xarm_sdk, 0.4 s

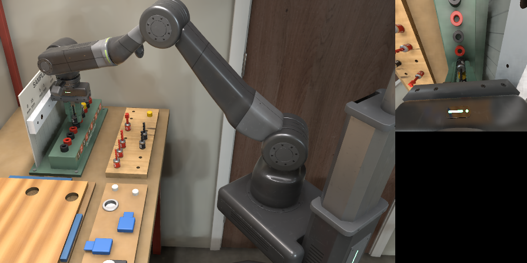R 615 372 949, 0 0 -100, 60 80 0, 19. Camera -431 684 1615, 65 -51 -56, -59 -81 5
arm.set_servo_cartesian([615.1, 372.3, 948.5, 179.9, 0.1, 143.0])
arm.set_gripper_position(144)

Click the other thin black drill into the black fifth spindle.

arm.set_servo_cartesian([614.4, 371.7, 933.3, 179.9, 0.1, 143.0])
arm.set_gripper_position(3)
